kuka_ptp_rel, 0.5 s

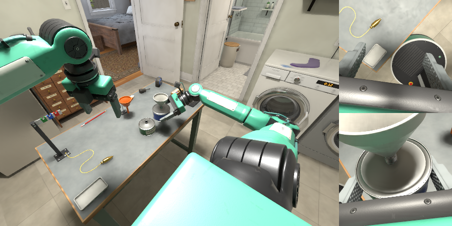R joints -26 62 27 104 123 -61 110, 487 -468 116, 51 75 -42, 83 -56 1, 89. L joints 100 -7 -76 84 93 -97 32, 479 -205 308, 9 -11 -99, -87 -50 -2, 88. Torso joints 597. Camera 107 -69 597, 47 -59 -66, -78 -63 0

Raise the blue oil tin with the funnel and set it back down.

R: PTP_REL {A1 -1.27, A2 -3.89, A3 2.74, A4 -10.45, A5 -1.52, A6 2.04, A7 -3.72}
R: GRIP(78.9)
L: PTP_REL {A1 -0.03, A2 0.05, A3 0.00, A4 0.02, A5 -0.01, A6 0.01, A7 -0.02}
